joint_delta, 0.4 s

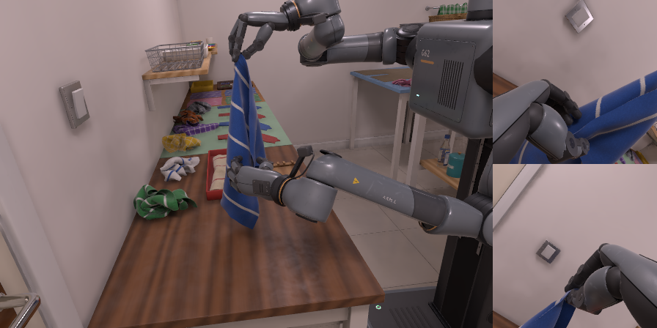R joints 78 44 -56 116 21 -90 77, 618 6 1252, 58 2 -81, 81 2 58, 0, tips 16 40 124, 24 51 125, 6 49 125, -13 48 121. L joints 11 13 -2 105 78 -50 34, 613 72 1012, 2 -100 -5, -100 -2 -1, 32, tips 17 -23 124, 26 -71 125, 6 -71 125, -15 -71 121. Torso joints 664. Base. Camera 632 783 1325, -1 -91 -41, -100 5 -8

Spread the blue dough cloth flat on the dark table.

Rt505527488i499483492m500491495r500500500 L500498497500496502501500t500501500i500500500m500500500r500499500
